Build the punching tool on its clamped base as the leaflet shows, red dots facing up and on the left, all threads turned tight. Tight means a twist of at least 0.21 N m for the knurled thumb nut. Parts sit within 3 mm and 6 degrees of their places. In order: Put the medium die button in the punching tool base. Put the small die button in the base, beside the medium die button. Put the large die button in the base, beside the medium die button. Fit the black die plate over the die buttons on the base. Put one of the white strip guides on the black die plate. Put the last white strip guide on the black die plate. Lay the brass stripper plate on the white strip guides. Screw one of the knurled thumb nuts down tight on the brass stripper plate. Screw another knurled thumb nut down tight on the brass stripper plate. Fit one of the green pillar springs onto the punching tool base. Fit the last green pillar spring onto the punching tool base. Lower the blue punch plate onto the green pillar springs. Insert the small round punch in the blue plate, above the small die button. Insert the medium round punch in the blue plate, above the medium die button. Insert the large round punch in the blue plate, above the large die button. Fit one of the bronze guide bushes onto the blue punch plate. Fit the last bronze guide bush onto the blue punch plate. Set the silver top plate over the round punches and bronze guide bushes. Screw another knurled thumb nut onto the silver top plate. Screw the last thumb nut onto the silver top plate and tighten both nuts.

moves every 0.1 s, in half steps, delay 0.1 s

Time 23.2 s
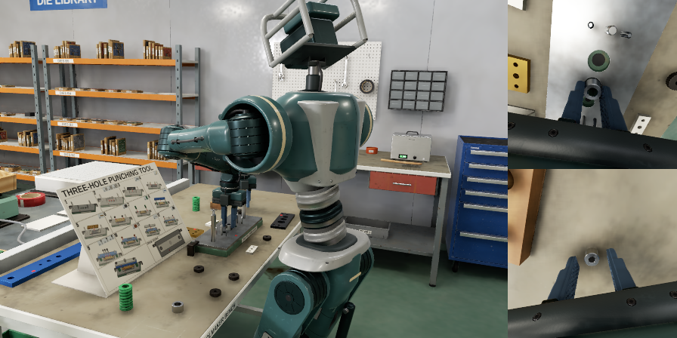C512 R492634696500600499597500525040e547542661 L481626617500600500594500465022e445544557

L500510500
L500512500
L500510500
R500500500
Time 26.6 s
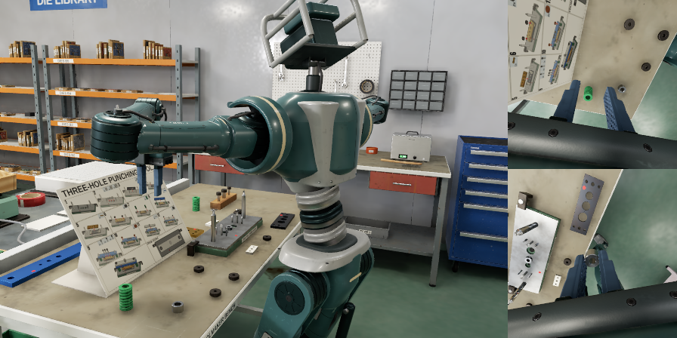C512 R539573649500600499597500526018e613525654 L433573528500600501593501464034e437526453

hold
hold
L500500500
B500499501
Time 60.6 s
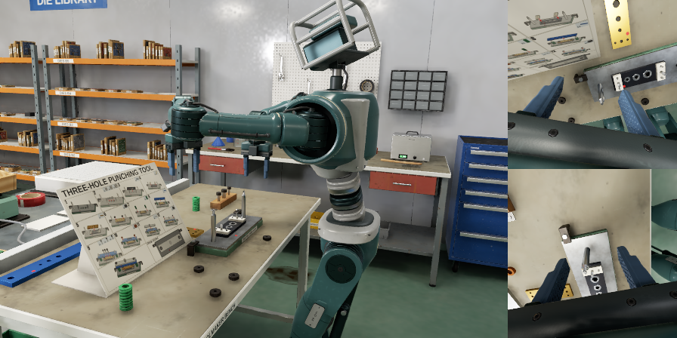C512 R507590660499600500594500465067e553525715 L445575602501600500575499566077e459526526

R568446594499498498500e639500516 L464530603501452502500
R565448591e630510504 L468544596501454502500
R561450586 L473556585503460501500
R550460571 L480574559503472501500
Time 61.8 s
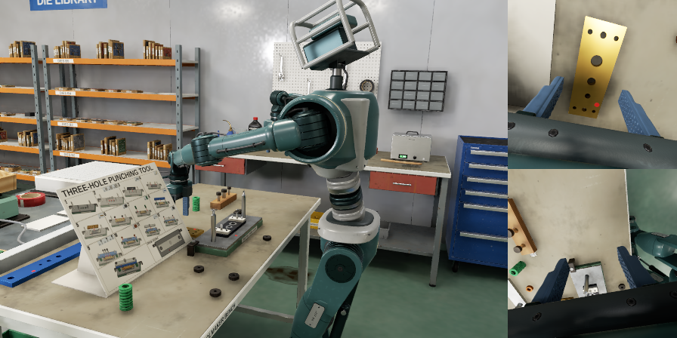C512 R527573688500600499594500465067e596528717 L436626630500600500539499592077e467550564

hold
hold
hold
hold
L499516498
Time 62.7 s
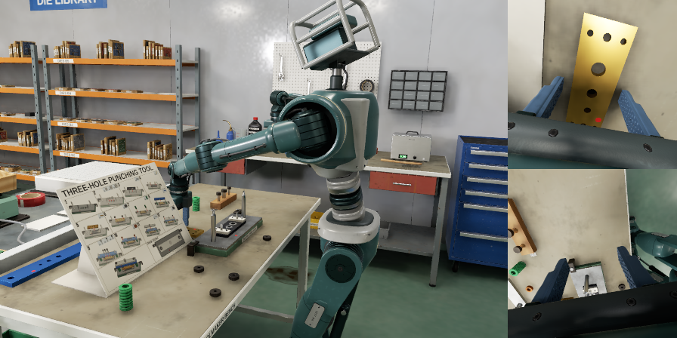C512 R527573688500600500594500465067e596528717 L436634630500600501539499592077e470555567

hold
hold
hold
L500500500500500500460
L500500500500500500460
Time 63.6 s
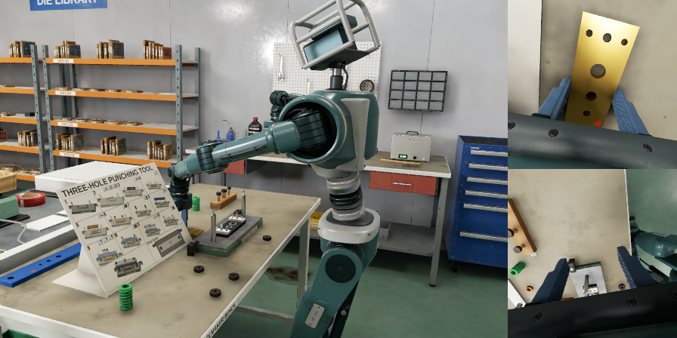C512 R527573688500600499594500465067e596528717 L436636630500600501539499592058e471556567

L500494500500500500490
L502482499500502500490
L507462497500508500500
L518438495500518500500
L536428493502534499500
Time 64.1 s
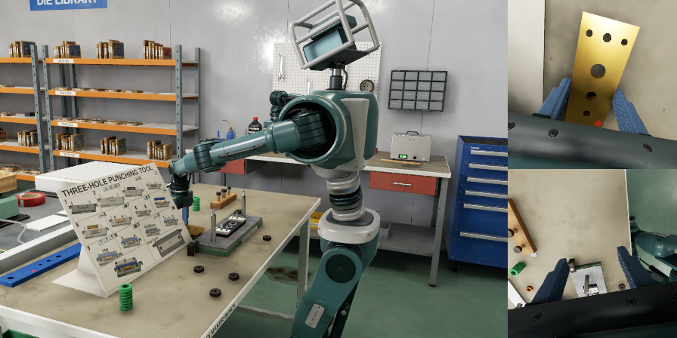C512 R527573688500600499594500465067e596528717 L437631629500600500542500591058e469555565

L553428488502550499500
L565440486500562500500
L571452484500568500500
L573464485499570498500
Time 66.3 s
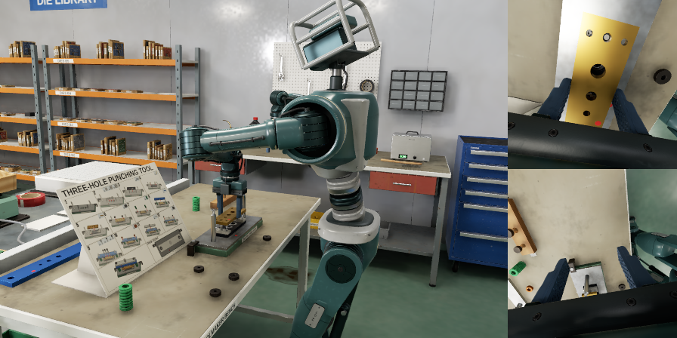C512 R527573688500600500594500465067e596528717 L482617619500600501593500464058e461544549

L502504499
L502506499
L500506500
hold
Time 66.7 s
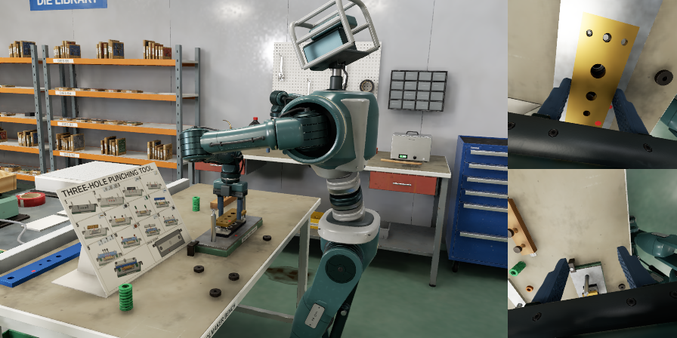C512 R527573688500600500594500465067e596528717 L482619619500600501593501464058e461544549

hold
hold
L500506500
L500516500
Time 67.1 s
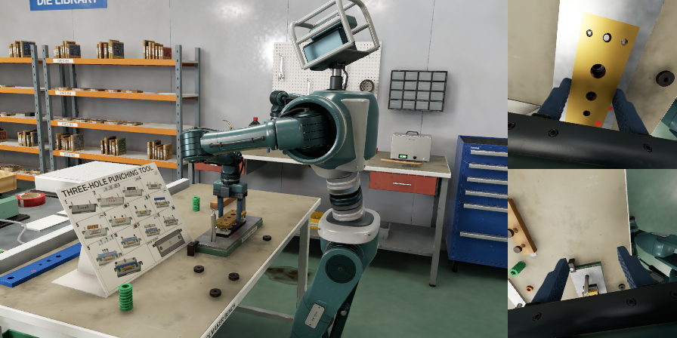C512 R527573688500600500594500465067e596528717 L482620619500600501593501464058e461545549

L502518499
L502512499
hold
L500498500
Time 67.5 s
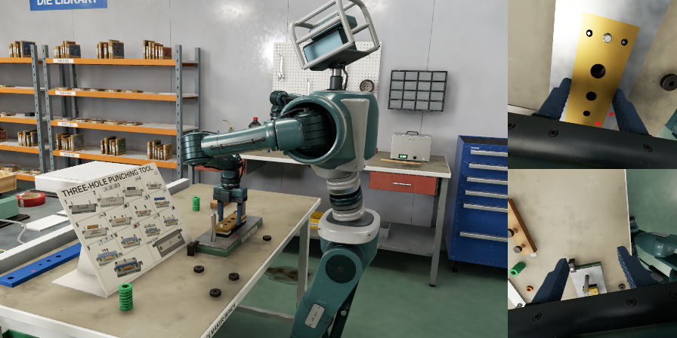C512 R527573688500600500594500465067e596528717 L482624619500600501593501464058e462547549

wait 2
R498512484500490500480 L500502500501500502510
R495524465500478500500
R490538446500464500500
R484548431500452500500 L500498500
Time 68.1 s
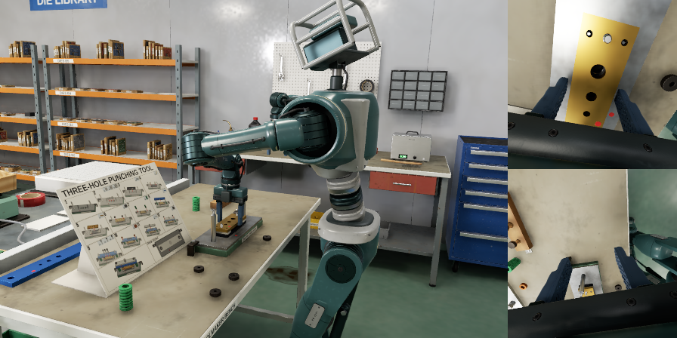C512 R527576685500600500596500472056e594528717 L482624619499600501593501464068e462547549

R482556419500444500500e426490509 L500478500
R481558417500442500500 L500450500
R481556417501442502500 L499418498
R482558415498444501500 L499402496
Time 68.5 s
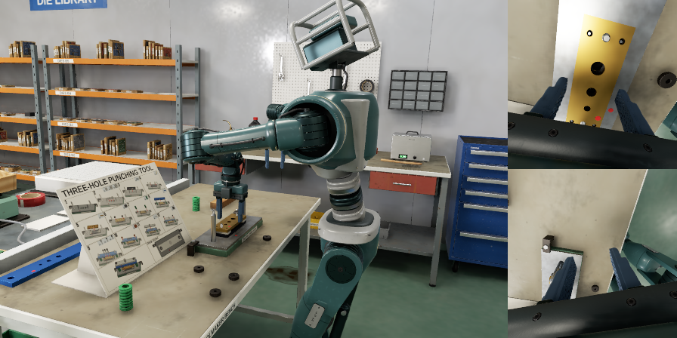C512 R523587669501600500599499510047e579526719 L482619619499600501593501464068e461545549

R484556414498444501500 L496408489500494500500
R485558411500442500500 L492424473499488498500
R490556412500442500500e384522465 L485450444499476498500
R493556413498444501500 L479470418500464500500
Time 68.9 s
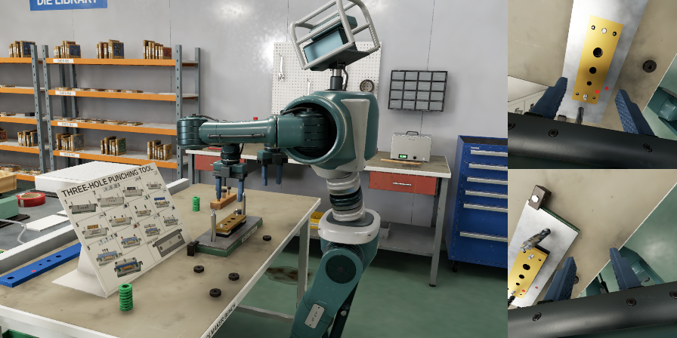C512 R520599651501600500587499550047e555530716 L481600616499600501595501468068e460535544

R493556413498444501500 L479490401500456500500
R491558414498444501500 L481504394499452498500e510494391
R491558416500444500500 L481518389497452499500
R489558414500442500500 L483522389498452501500
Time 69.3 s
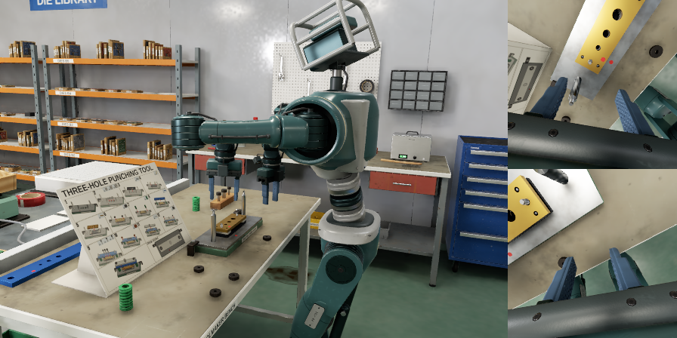C512 R519611633501600500560500580047e533537704 L477597597499600501600501497068e460533524

R488558419498446501500 L488526391500454500500
R489556427498450501500 L491530392499454498500
R493550447501464502500 L495532391499454498500
R493542464501476502500 L497532390500454500500e569502395
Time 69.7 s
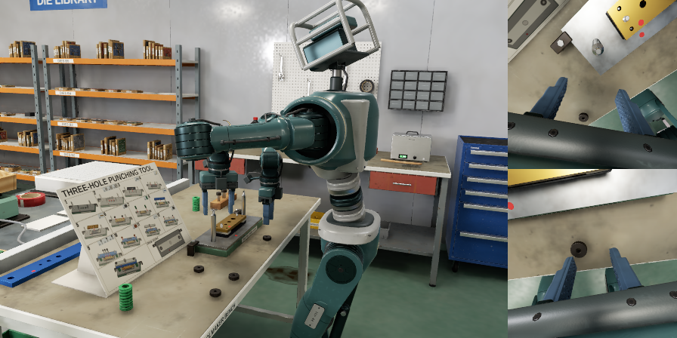C512 R517623616501600500524500597047e518546688 L474602574499600501595500531068e467535499

R498526484 L498532389500454500500
L501532390499456498500
R500502500498500501500 L503534390497456499500
L504532392498456501500
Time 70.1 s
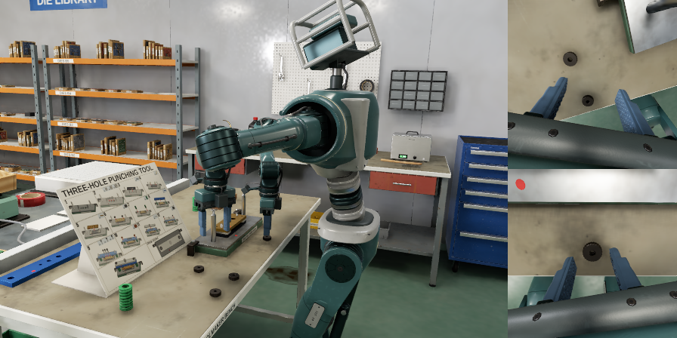C512 R516629611500600500513500599047e515549682 L474609550500600501579499561068e484535478

L507536390500456500500
L509540389500456500500
L510546398500460500500
L511550410500466500500
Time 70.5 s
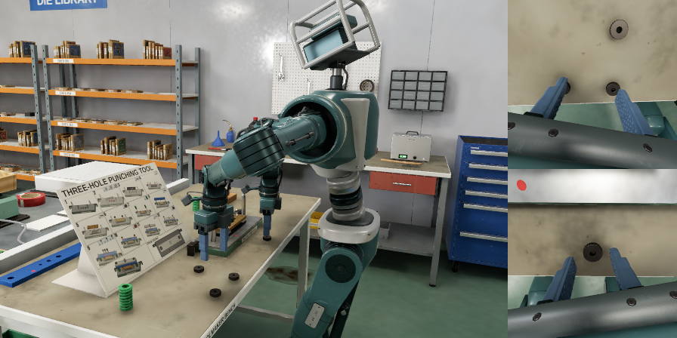C512 R516629611500600500513500599047e515549682 L475617527500600501556499583068e505533464

L510552436500476500500
L505548462498486501500
L501530485498494501500
hold
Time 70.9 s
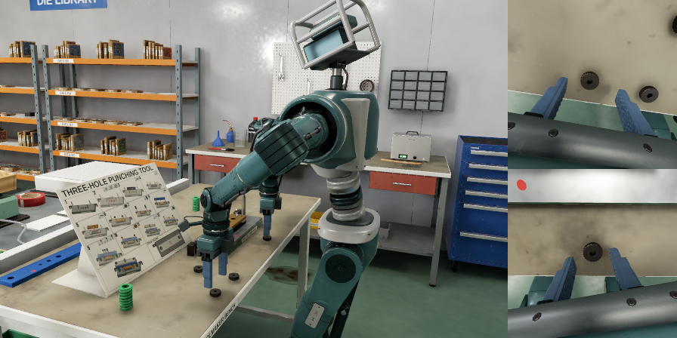C512 R516629611500600500513500599047e515549682 L477628513499600501539499592068e512531461

hold
hold
hold
hold
hold
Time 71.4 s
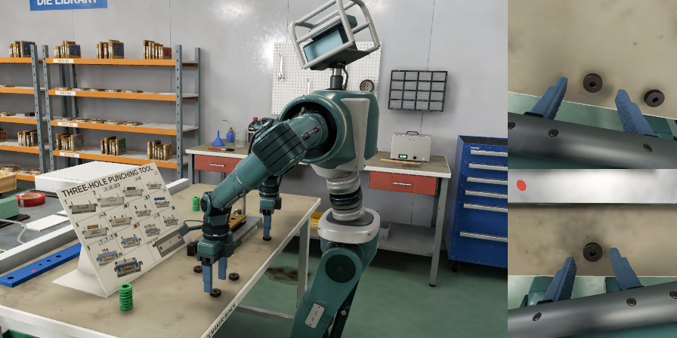C512 R516629611500600500513500599047e515549682 L477629512499600500539500592068e512531461

L499500503
hold
hold
hold
R500516500
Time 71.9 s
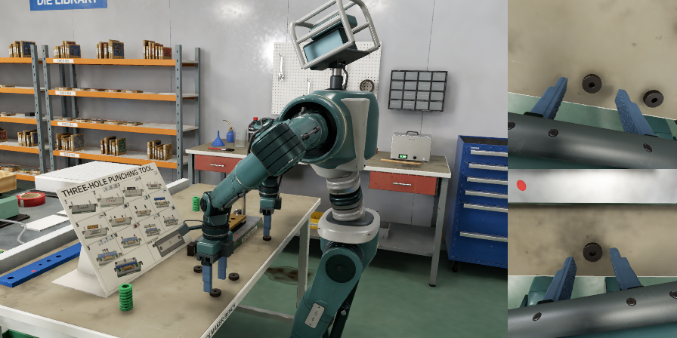C512 R516629611500600500513500599047e515549682 L477629513499600500539500592068e511531461

R501532502
R501534502
R500526500
hold
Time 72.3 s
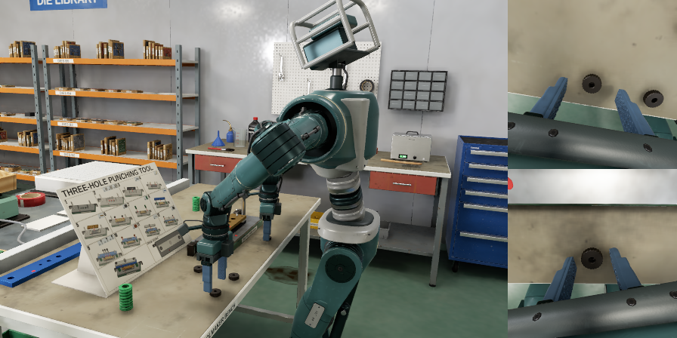C512 R516635612500600500513500599047e515552682 L477629513499600500539500592068e511531461

R500504500
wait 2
R500500500500500500460
R500500500500500500460
R500500500500500500460
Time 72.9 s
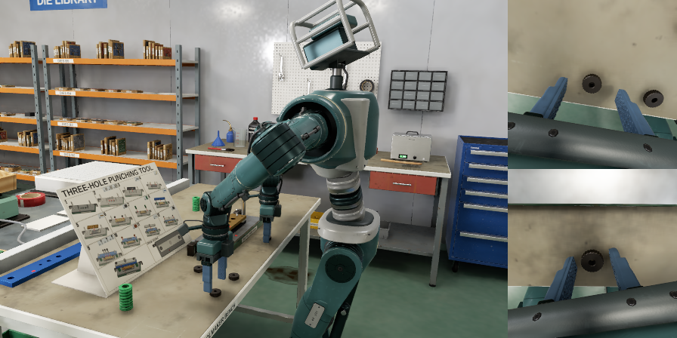C512 R516636612500600500513500599041e516553681 L477629513499600500539500592068e511531461

R500500500500500500463
hold
hold
R500494500
R498484501500498500500
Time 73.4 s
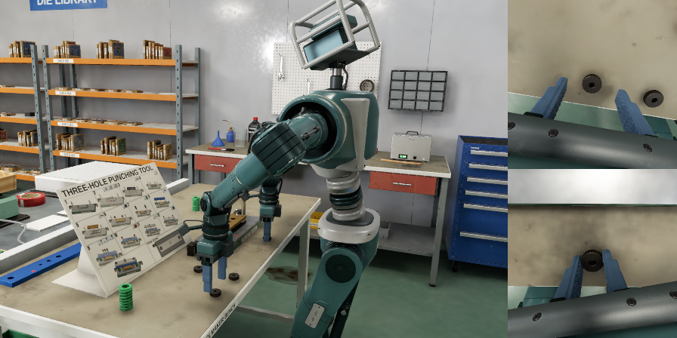C512 R516636612500600500513500599027e516553681 L477629513499600500539500592068e511531461

R491468505500492500500
R480452516500482500500
R466444528500470500500
R453444539500458500500
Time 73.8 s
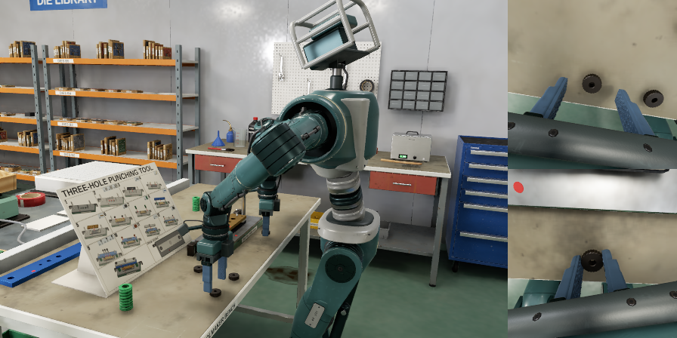C512 R514630613500600500507500600027e515548683 L477629513499600500539500592068e511531461

R444450549502448499500
R439458553502444499500
R436464552500442500500
R436468552500442500500
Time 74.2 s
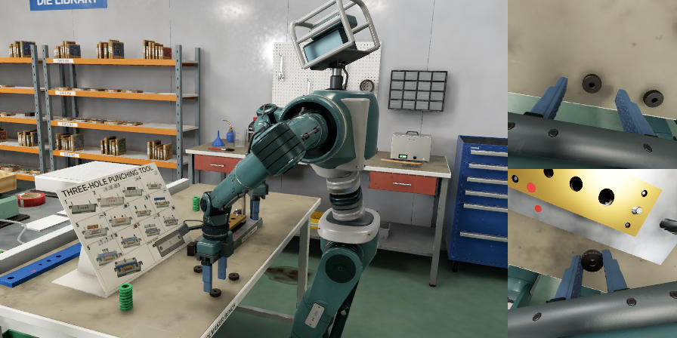C512 R503619622500600500472500596027e518535690 L477629513499600500539500592068e511531461

R445478547500448500500
R455492539500456500500
R469506527500470500500
R484516515503484501500
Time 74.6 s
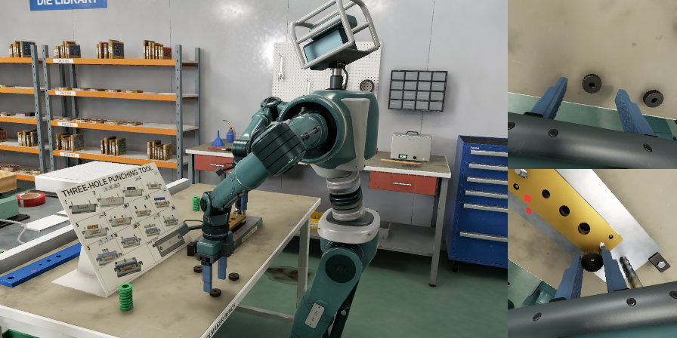C512 R491615632500600499439501579027e521529694 L477629513499600500539500592068e511531461

R496518506503494501500
hold
hold
hold
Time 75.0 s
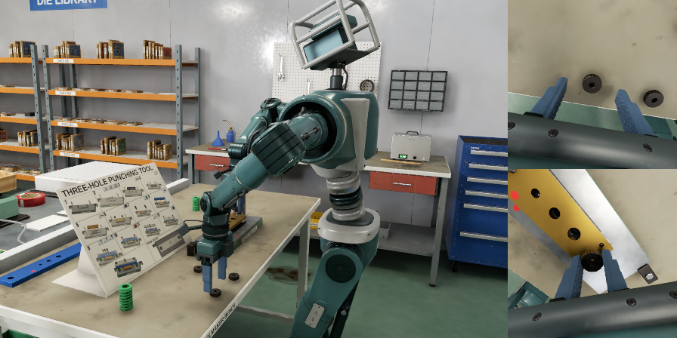C512 R489618634500600500433500574027e521530694 L477629513499600500539500592068e511531461

R499500498497500499500
hold
R499504498499500498500
R499506498
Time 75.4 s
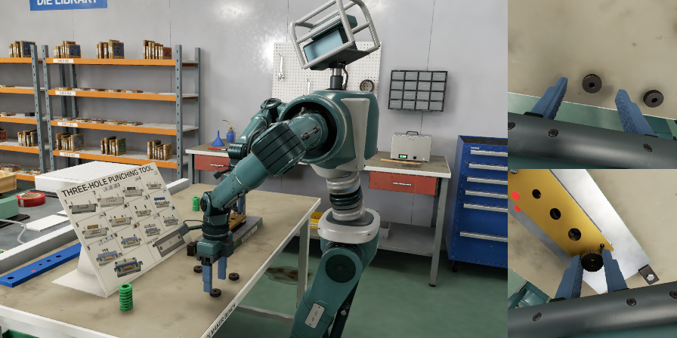C512 R489618634501600499433501574027e521531694 L477629513499600500539500592068e511531461

R502508499
R500508500
R500510500
R500510500
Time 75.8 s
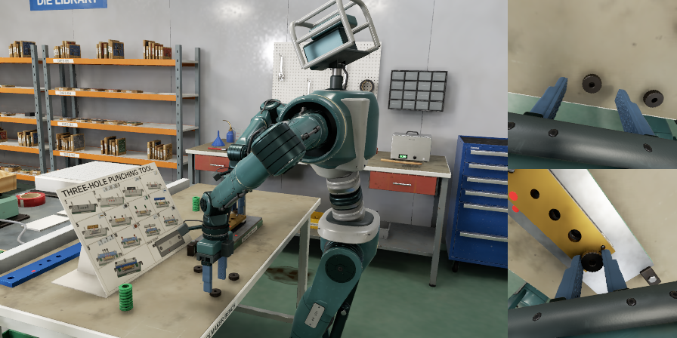C512 R489619634501600499433501574027e520532694 L477629513499600500539500592068e511531461

R500508500
hold
hold
R500502500500548500500
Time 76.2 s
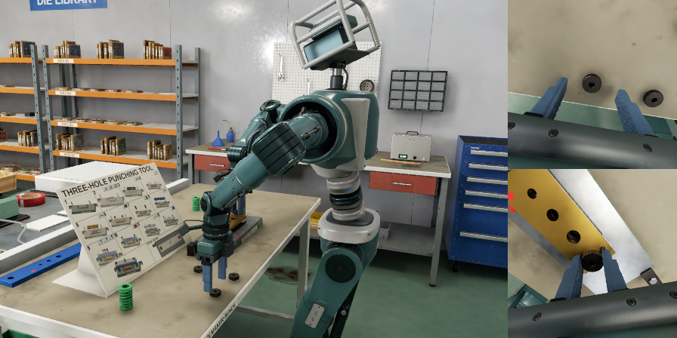C512 R489620634501600499433501574027e520532693 L477629513499600500539500592068e511531461

R502502499500596500500
R502502499500620500500e503510503
R501502497500622500500
R501502497500622500500
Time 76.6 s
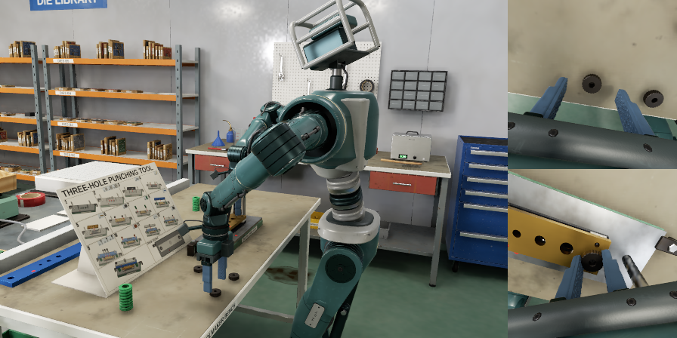C512 R489620634501600499492501600027e521534694 L477629513499600500539500592068e511531461

R501502497500622500500
R501502497499622498500
R501502497499622498500e503512501
R501502497500622500500
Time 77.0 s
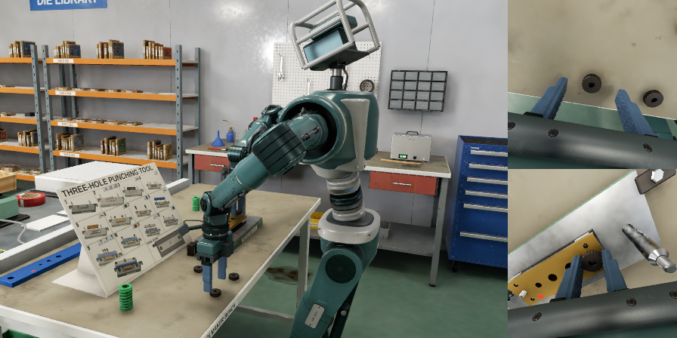C512 R489620634501600499571500570027e522537695 L477629513499600500539500592068e512531461

R501502497499620498500
R501502497497620499500
R501502497499620498500
R501502497499624498500
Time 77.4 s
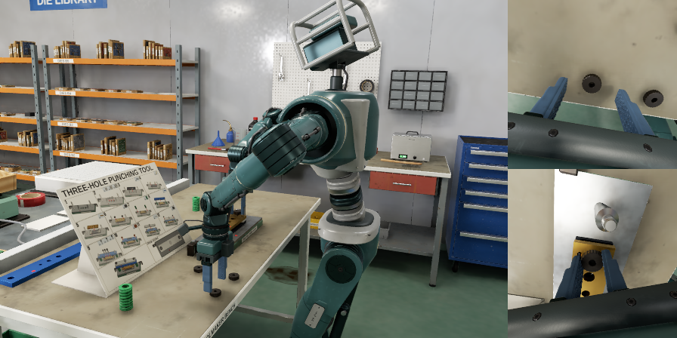C512 R489620634500600499600500491027e523540696 L477629513499600500539500592068e512532461

R501502497499622498500e505514502
R501502497499620498500
R501502497497622499500
R501502497497620499500
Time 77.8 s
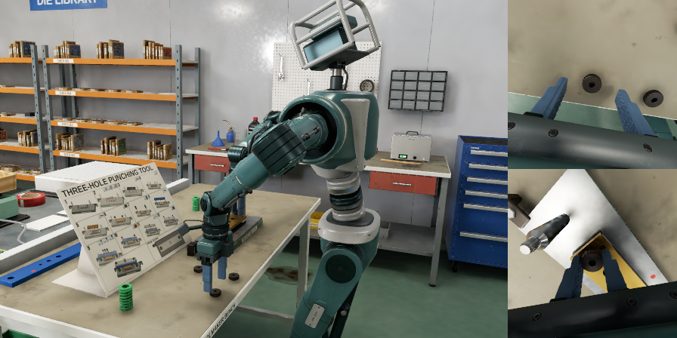C512 R489620634500600499557499418027e525543696 L477629513499600500539500592068e512531461

R501502497499620498500
R501502497497620499500e506518500
R501502497497620499500
R501502497499622498500
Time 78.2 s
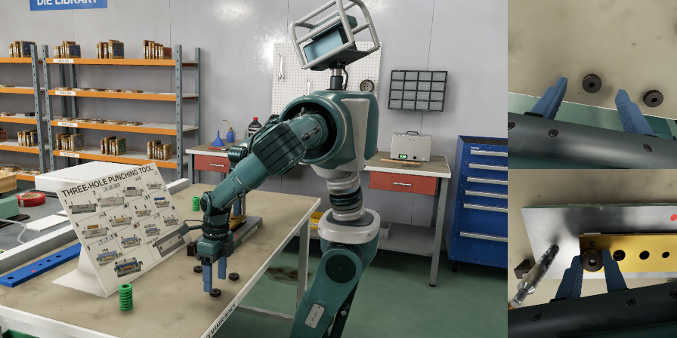C512 R489620634500600499474499403027e526547697 L477629513499600500539500592068e512531461

R501502497497620499500
R501502497497622499500
R501502497499620498500e508522499
R501504497499622498500
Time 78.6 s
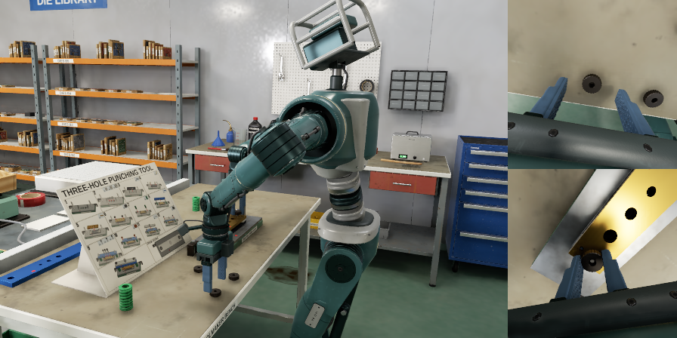C512 R489620634500600499409500458027e528552697 L477629513499600500539500592068e512531461

R501504497499612498500
R502502499497572499500
R502502499497526499500
hold
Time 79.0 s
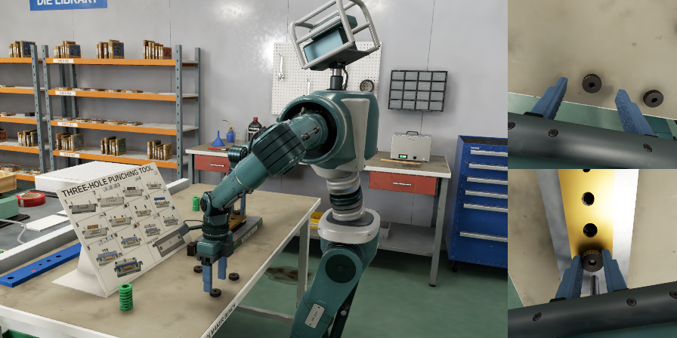C512 R489621634500600499402500521027e530556696 L477629513499600500539500592068e512531461

R501502497499500498500
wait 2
R502504499499450498511e494486502
R502502499500402500500
R499500498498380501500
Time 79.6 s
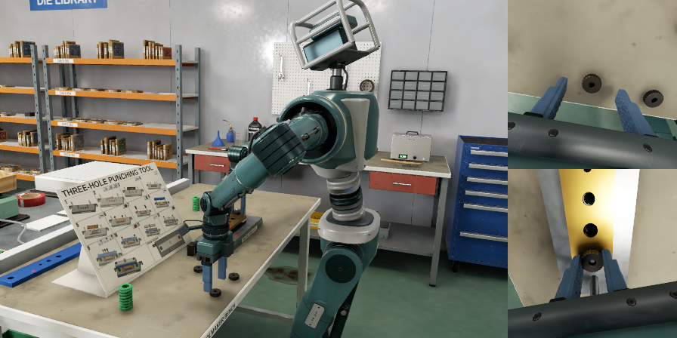C512 R489621634500600499400500509031e529556696 L477629513499600500539500592068e512531461

R499498498498378501500
R498500501500378500500
R500500500501376502500e489472500
R500500500501378502500
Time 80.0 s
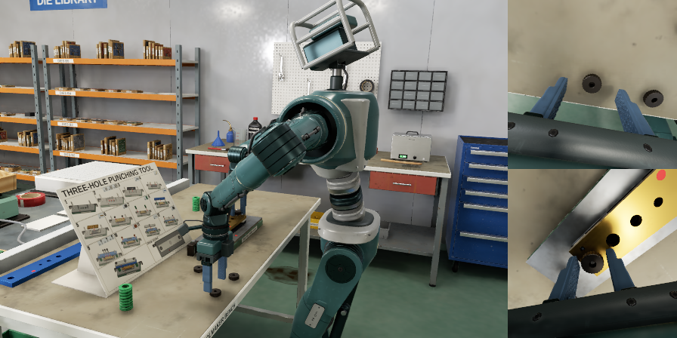C512 R489621634501600499429500429038e528551697 L477629513499600500539500592068e512531461

R500498500500376500500
R501500502500378500500
R498498501498378501500
R500500500498376501500
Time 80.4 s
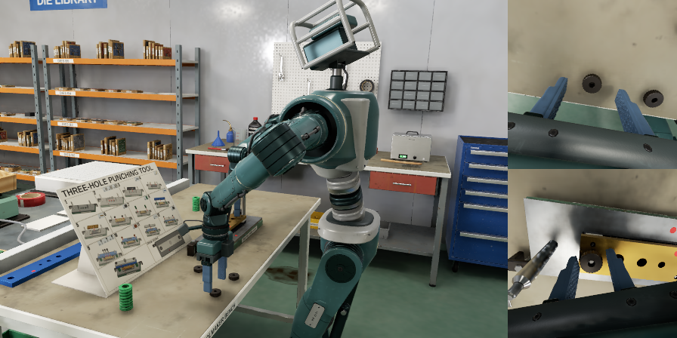C512 R489621634501600499510499401038e526546696 L477629513499600500539500592068e512531461

R500500500501378502500e490476497
R500500500501378502500
R500498500500378500500
R500500500500378500500
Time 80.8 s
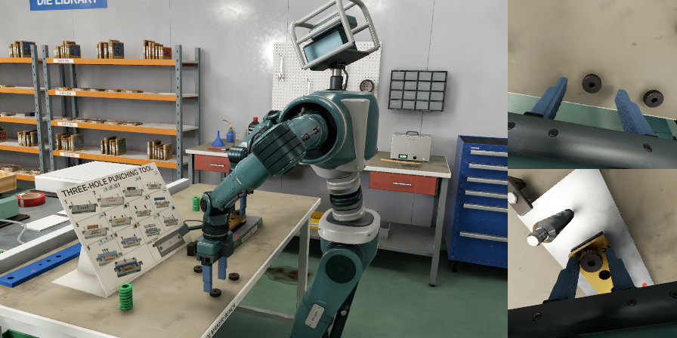C512 R489621634500600499584499445038e524542696 L477629513499600500539500592068e512531461

R500500500500378500500
R500500500498378501500
R498500501498378501500e495480498
R501500502501378502500
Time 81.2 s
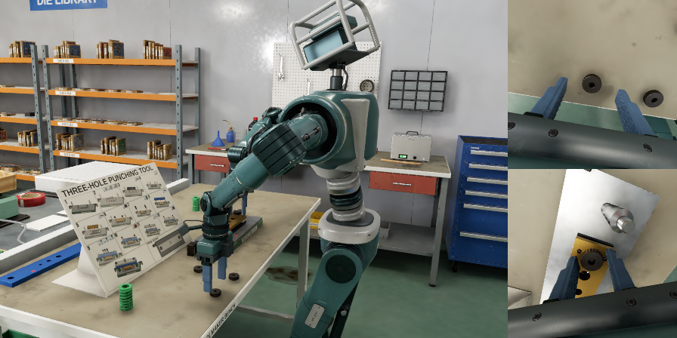C512 R489621633501600499595500530038e523539695 L477629513499600500539500592068e512531461

R500500500501378502500
R500500500500376500500
R500500500500378500500
R500500500500378500500
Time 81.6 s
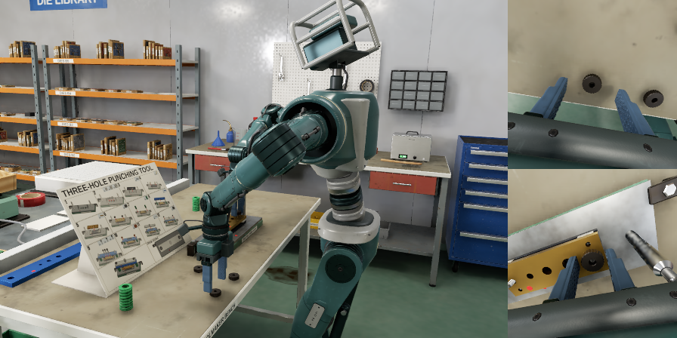C512 R489621634500600499537501593038e522536695 L477629513499600500539500592068e512531461

R500500500501376502500e493484494
R500500500501376502500
R500500500500388500500
R500500500500426500500
